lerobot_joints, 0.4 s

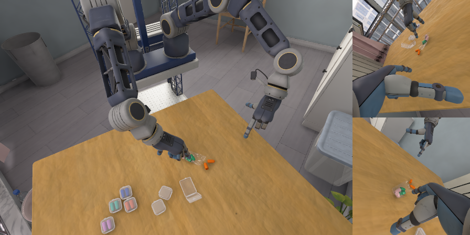R joints 17 47 5 79 40 47 -93, 804 -185 52, -2 -3 -100, 60 80 -4, 57, tips 13 -8 104, 13 88 104, 5 37 62, -9 34 56. L joints 12 55 14 61 29 53 -83, 854 99 70, 0 0 -100, -47 88 0, 74, tips 68 23 79, 24 -93 102, 4 -33 54, -9 -32 50. Torso joints 391. Camera 1100 -288 583, -61 26 -75, 46 89 -7
{"right_j1.pos": 16.8, "right_j2.pos": 47.0, "right_j3.pos": 4.9, "right_j4.pos": 78.6, "right_j5.pos": 40.1, "right_j6.pos": 47.3, "right_j7.pos": -93.0, "right_grip.pos": 71, "right_thumb_x.pos": 12.9, "right_thumb_y.pos": -7.9, "right_thumb_z.pos": 104.0, "right_index_x.pos": 12.7, "right_index_y.pos": 87.5, "right_index_z.pos": 104.3, "right_middle_x.pos": 5.1, "right_middle_y.pos": 36.7, "right_middle_z.pos": 62.4, "right_ring_x.pos": -8.6, "right_ring_y.pos": 34.0, "right_ring_z.pos": 55.6, "left_j1.pos": 12.4, "left_j2.pos": 54.6, "left_j3.pos": 13.6, "left_j4.pos": 61.4, "left_j5.pos": 28.7, "left_j6.pos": 53.5, "left_j7.pos": -82.9, "left_grip.pos": 91, "left_thumb_x.pos": 68.1, "left_thumb_y.pos": 23.2, "left_thumb_z.pos": 78.9, "left_index_x.pos": 24.4, "left_index_y.pos": -92.7, "left_index_z.pos": 102.0, "left_middle_x.pos": 4.2, "left_middle_y.pos": -33.4, "left_middle_z.pos": 54.1, "left_ring_x.pos": -8.7, "left_ring_y.pos": -32.0, "left_ring_z.pos": 49.7, "t1.pos": 391.0}

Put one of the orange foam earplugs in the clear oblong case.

{"right_j1.pos": 11.7, "right_j2.pos": 52.4, "right_j3.pos": 4.5, "right_j4.pos": 67.5, "right_j5.pos": 36.0, "right_j6.pos": 52.6, "right_j7.pos": -89.6, "right_grip.pos": 36, "right_thumb_x.pos": 13.0, "right_thumb_y.pos": 12.9, "right_thumb_z.pos": 104.8, "right_index_x.pos": 12.7, "right_index_y.pos": 67.1, "right_index_z.pos": 105.5, "right_middle_x.pos": 5.2, "right_middle_y.pos": 36.9, "right_middle_z.pos": 62.6, "right_ring_x.pos": -8.6, "right_ring_y.pos": 34.0, "right_ring_z.pos": 55.8, "left_j1.pos": 12.3, "left_j2.pos": 54.8, "left_j3.pos": 13.5, "left_j4.pos": 61.0, "left_j5.pos": 28.7, "left_j6.pos": 53.6, "left_j7.pos": -82.8, "left_grip.pos": 91, "left_thumb_x.pos": 68.2, "left_thumb_y.pos": 23.0, "left_thumb_z.pos": 79.1, "left_index_x.pos": 23.7, "left_index_y.pos": -92.1, "left_index_z.pos": 102.1, "left_middle_x.pos": 4.3, "left_middle_y.pos": -34.2, "left_middle_z.pos": 54.7, "left_ring_x.pos": -8.7, "left_ring_y.pos": -32.0, "left_ring_z.pos": 49.6, "t1.pos": 391.0}
